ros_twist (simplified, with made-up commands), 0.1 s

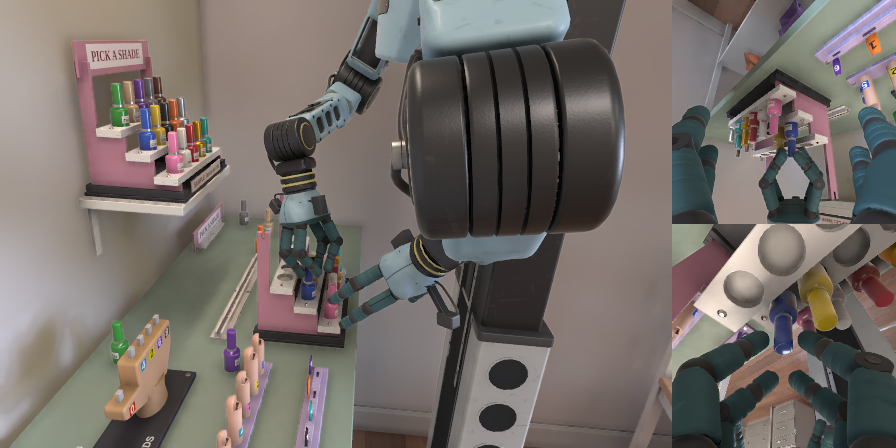R 198 -27 140, -26 22 -94, -66 -75 0, 21, tips 19 -19 131, 19 19 131, -19 11 129, -19 -12 129. L 93 77 153, 41 -49 -77, 76 65 0, 112, tips 19 66 131, 19 -66 131, -19 -66 131, -19 66 131. Base. Camera 127 686 511, 5 -93 -37, -100 -8 6

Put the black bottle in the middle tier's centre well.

right_twist: {linear: {x: 0.000, y: 0.000, z: 0.000}, angular: {x: 0.00, y: 0.00, z: 0.00}}
right_gripper: {position: 0.030}
right_thumb: {thumb_x: 0.000, thumb_y: 0.000, thumb_z: 0.000}
right_index: {index_x: 0.000, index_y: 0.000, index_z: 0.000}
right_middle: {middle_x: 0.000, middle_y: 0.011, middle_z: 0.003}
right_ring: {ring_x: 0.000, ring_y: 0.000, ring_z: 0.000}
left_twist: {linear: {x: 0.000, y: 0.000, z: 0.000}, angular: {x: 0.00, y: 0.00, z: 0.00}}
left_gripper: {position: 0.112}
left_thumb: {thumb_x: 0.000, thumb_y: 0.000, thumb_z: 0.000}
left_index: {index_x: 0.000, index_y: 0.000, index_z: 0.000}
left_middle: {middle_x: 0.000, middle_y: 0.000, middle_z: 0.000}
left_ring: {ring_x: 0.000, ring_y: 0.000, ring_z: 0.000}
cmd_vel: {linear: {x: 0.000, y: 0.000}, angular: {z: 0.00}}
